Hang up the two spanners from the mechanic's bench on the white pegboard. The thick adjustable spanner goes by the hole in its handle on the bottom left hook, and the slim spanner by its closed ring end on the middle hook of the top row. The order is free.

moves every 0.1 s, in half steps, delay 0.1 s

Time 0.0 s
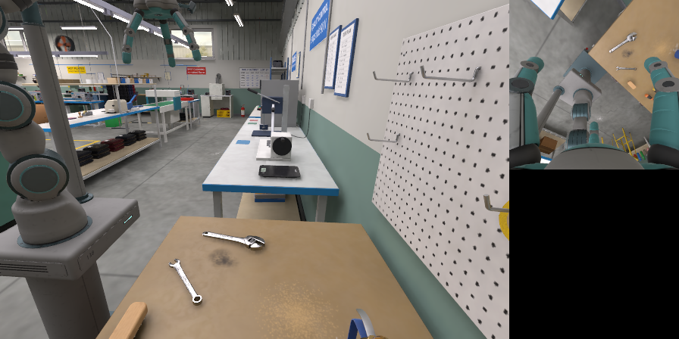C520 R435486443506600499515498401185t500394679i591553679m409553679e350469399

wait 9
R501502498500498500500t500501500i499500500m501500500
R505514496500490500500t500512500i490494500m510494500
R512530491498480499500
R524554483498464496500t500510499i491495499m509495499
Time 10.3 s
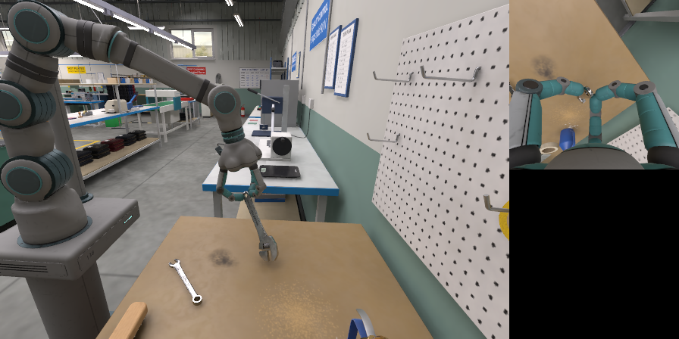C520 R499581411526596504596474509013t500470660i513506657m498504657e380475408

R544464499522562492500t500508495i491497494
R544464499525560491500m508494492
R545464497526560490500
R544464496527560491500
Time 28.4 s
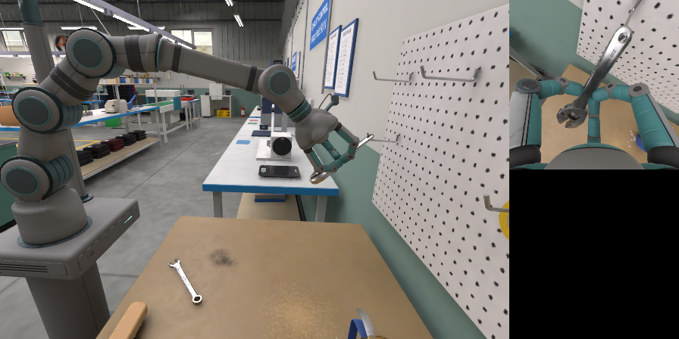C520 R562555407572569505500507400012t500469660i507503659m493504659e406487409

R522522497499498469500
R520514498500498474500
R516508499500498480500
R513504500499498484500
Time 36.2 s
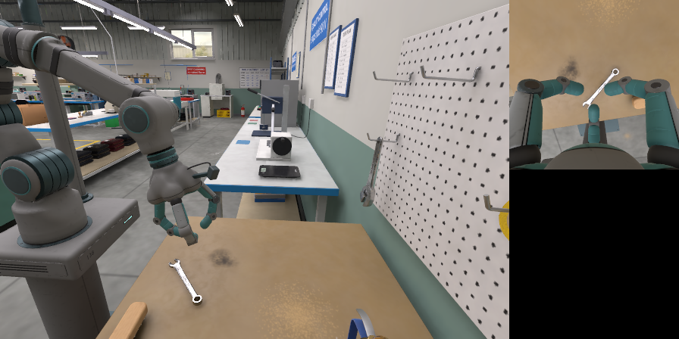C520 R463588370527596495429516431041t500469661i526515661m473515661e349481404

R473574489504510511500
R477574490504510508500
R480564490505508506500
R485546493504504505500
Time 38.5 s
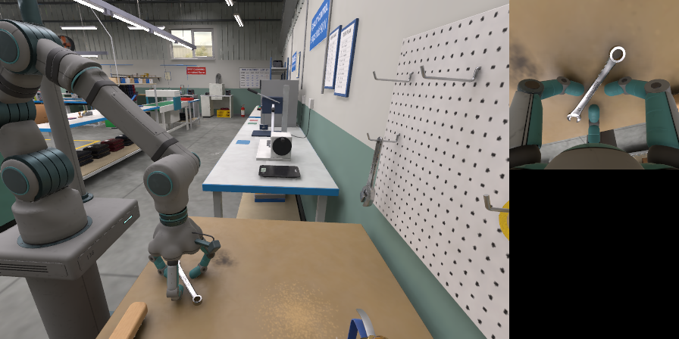C520 R455619367500600500419500442041t500470660i526515660m473515660e374486400

Rt500499501i501500501m500500501
hold
Rt500498501
Rt500504501i497498501m504498501
hold
Rt500504500i496497500
Rt500504500i496497500m504498500
Ri496497500m504498500
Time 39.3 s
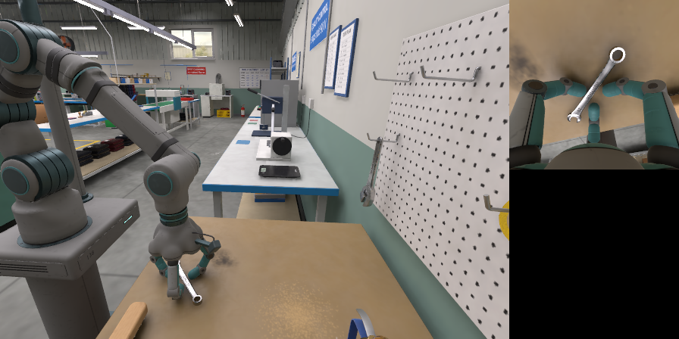C520 R455619367500600500419500442033t500474660i522513660m477513660e374486400

R497508500t500503501i496498501
Rt500503501i496498501m503498501
Rt500503501i496498501m503498501
R496508502502500501500t500504501i496498501m503498501
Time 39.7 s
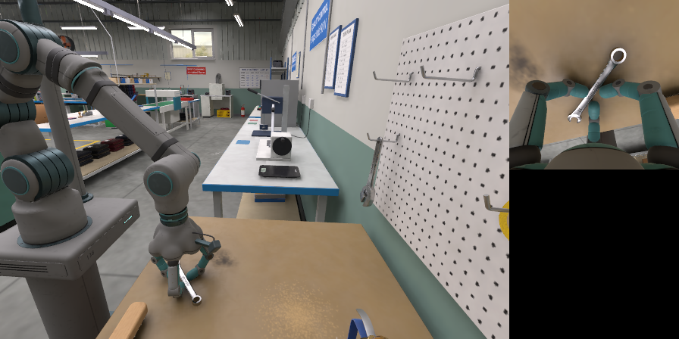C520 R455619367501600500419500442023t500479660i517510660m481511660e374486400

Rt500504501i496498501m504498501
Rt500499500i496497500m504498500
Ri496497500m504497500
Ri496496500m504497500
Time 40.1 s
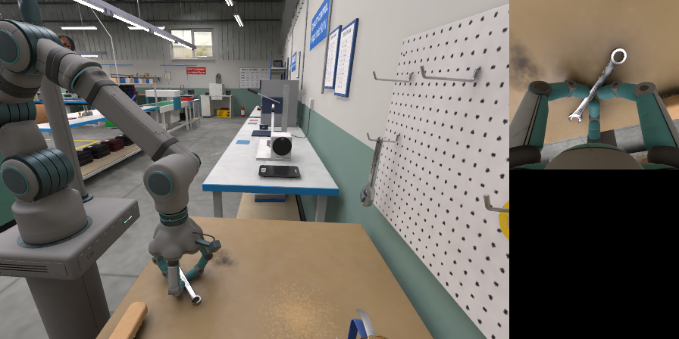C520 R455619367500600500419500442016t500480661i513509661m485509661e374486400

Ri497497500m504497500
Ri497497500
Ri497497500m504497500
Ri497497500
Ri497497500m503497500
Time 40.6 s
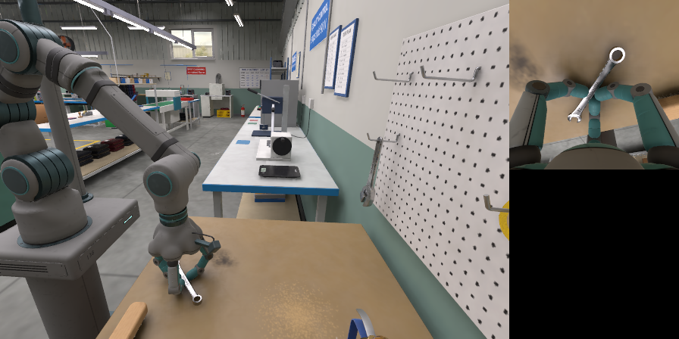C520 R455619367500600500419500442010t500478661i509506660m490507660e374486400

Ri496497500m504497500
hold
Ri500499499m500499499
Rt500503498i497497497m503497497
Rt500504498i496497496m504497496
hold
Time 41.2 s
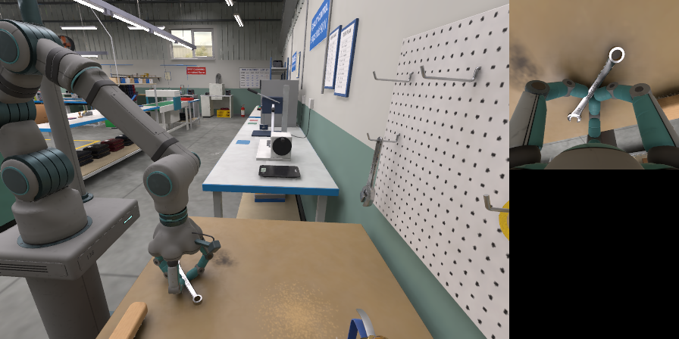C520 R455619367500600500419500442009t500478661i508506661m491506661e374486400

hold
R497504500500500497500
R497498500498500493500
R496486502497500488500
R496470502495498484500
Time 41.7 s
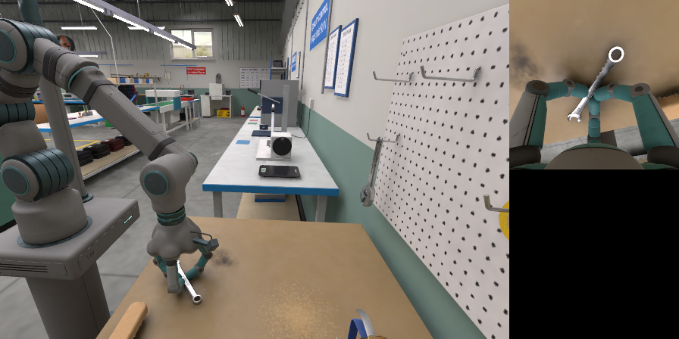C520 R455619367504600499419503442009t500479661i508506661m491506661e373485400

R503454500494496482500
R508442499495492486500
R516426499495484494500
R522414497494478498500
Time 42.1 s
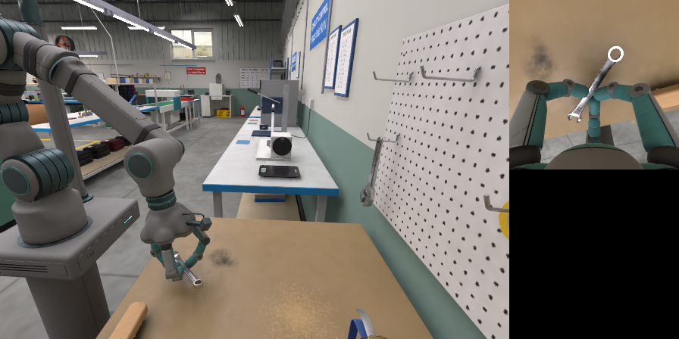C520 R456608367515599496422510438009t500479661i508505661m491506661e361483402

R528408497494476501500
R534406496494476501500
R546410496494478498500
R558414494496480495500
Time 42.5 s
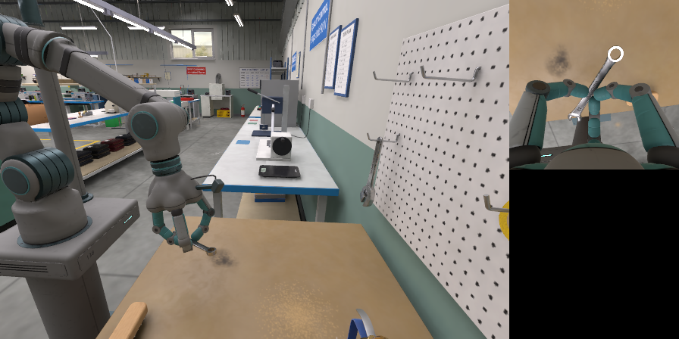C520 R463588367517598494435507424009t500479661i508505661m491506661e356480403

R565418492497480490500
R570420491497480488500
R570420491497480488500
R570420491497480488500
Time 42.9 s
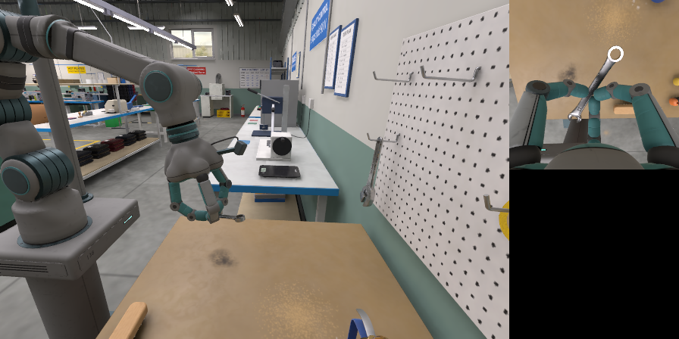C520 R478570365525597495448509415009t500479661i508505661m491506661e360479402

R572420492497480488500
R572422492494480488500
R570422491494480488500
R572420492495480486500
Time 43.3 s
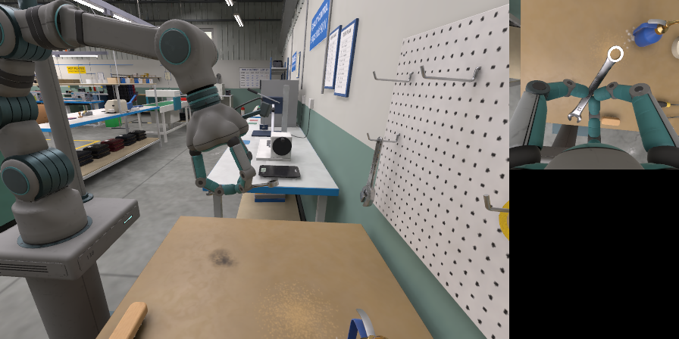C520 R493553364534594496462510408009t500479661i508505661m491506661e368478401

R572420492495480486500
R572420492493482487500
R570420491493482487500
R572420492493482487500
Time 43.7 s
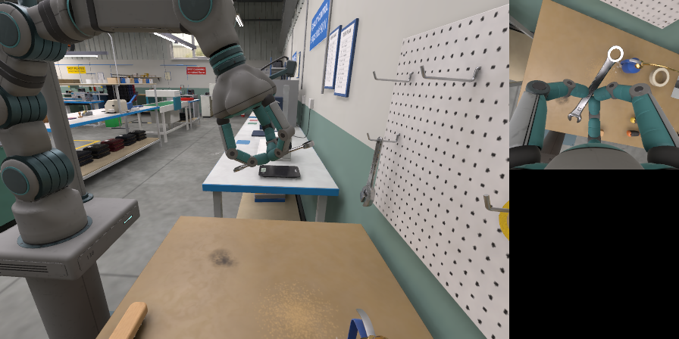C520 R512533362544590498479508403009t500479661i508505661m491506661e380479399

R570422491492482484500
R570424491492482484500
R566428490496484482500
R563438494500488480500
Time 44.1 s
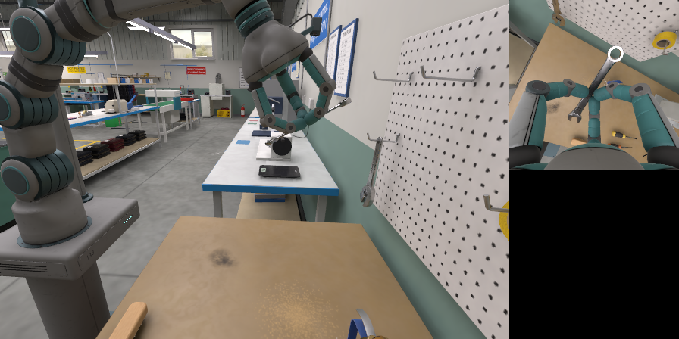C520 R525518361552585500491505401008t500479661i508505661m491506661e389480397

R557444491503490477500
R551452494504492478500
R536464495504494482500
R524478498503496487500
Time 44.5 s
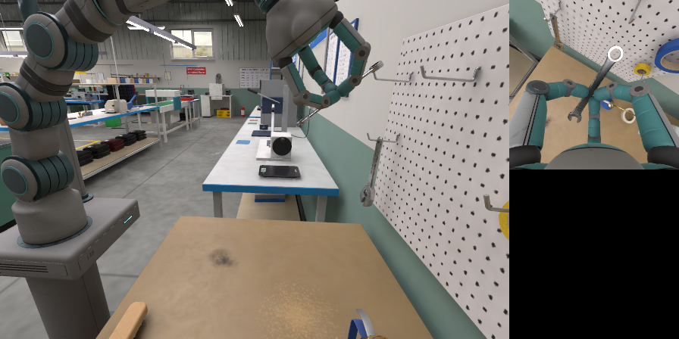C520 R538506359564576506500508400008t500479661i508505661m491506661e398484394

R512486497
hold
hold
hold
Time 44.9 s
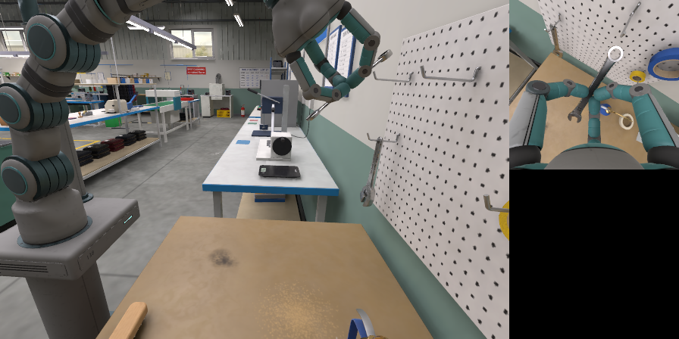C520 R540504359567574507501509400008t500479661i508505661m491506661e399484393

hold
hold
hold
R507500501
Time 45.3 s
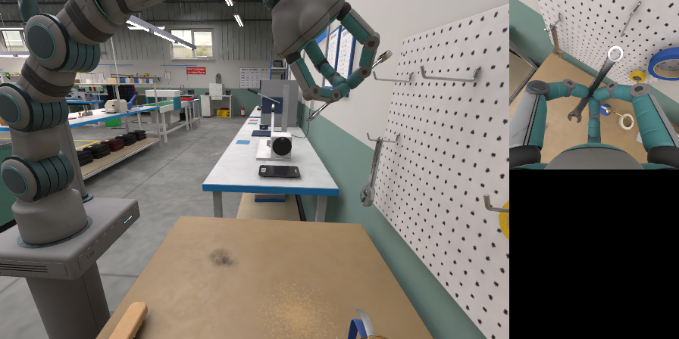C520 R540504359567574507501509400008t500479661i508505661m491506661e399484393

R516500499503500500500
R527502498
R538500497503500500500
R544500499504500501500
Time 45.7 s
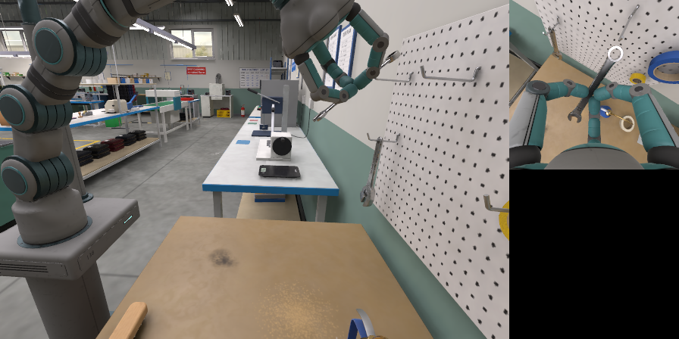C520 R544505359567574508501510401008t500479661i508505661m491506661e402486392

R541502496
R531500496503500500500
R520500498
R508500499
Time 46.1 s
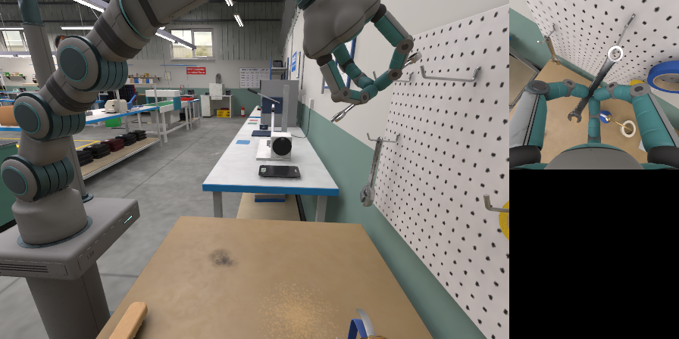C520 R552505358566574510501513401008t500479661i508505661m491506661e415495389

hold
R500498500
hold
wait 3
R507502498499498502500
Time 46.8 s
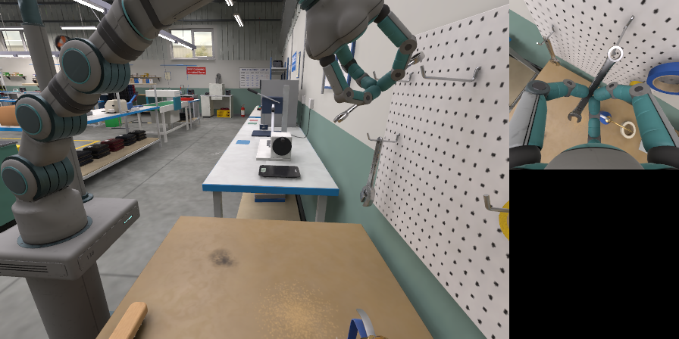C520 R553505358567574510501513401008t500479661i508505661m491506661e415495389

R512508494497498500500
R511514496
R508508499
R507512501e503508500
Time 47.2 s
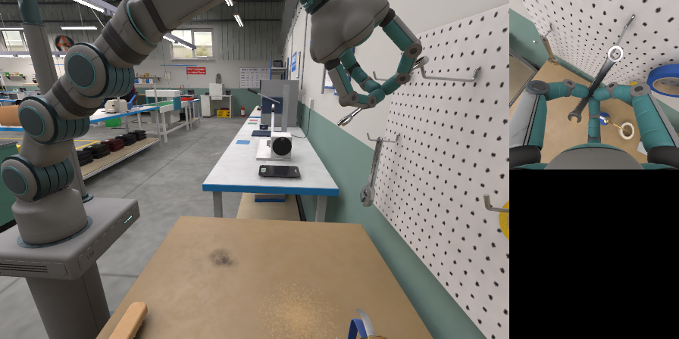C520 R555507358566574509502511401008t500479661i508505661m491506661e418497389

R508516499498500496500e493500502
R511516499499500489500
R513518500499500484500
R511520499499500482500
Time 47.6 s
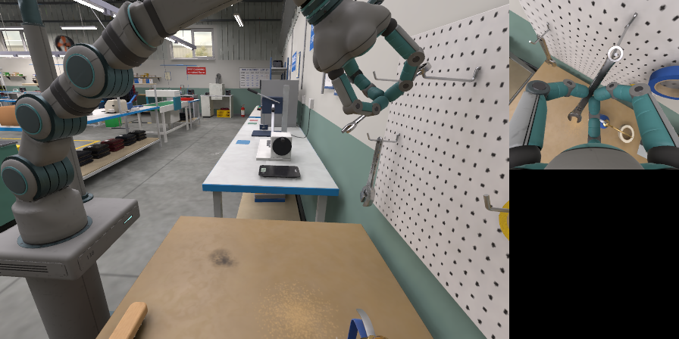C520 R557510358569572509502511401008t500479661i508505661m491506661e416497389

R511518499499500479500
R514516498497500475500
R518518499497500472500
R520516500498500470500
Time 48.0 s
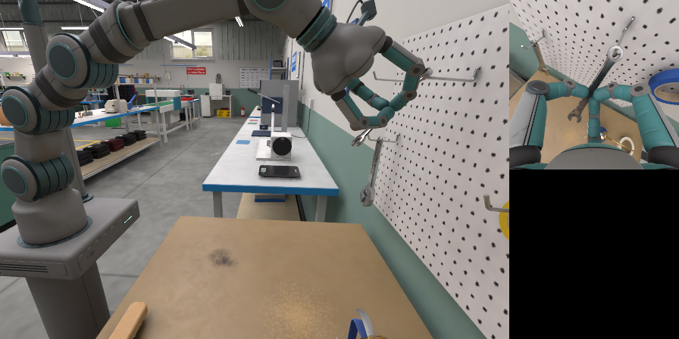C520 R561514357581558508504509400008t500479661i508505661m491506661e406492391

R521514499498500470500
R522510497499500472500
R525510497498500473500
R522508497497500475500
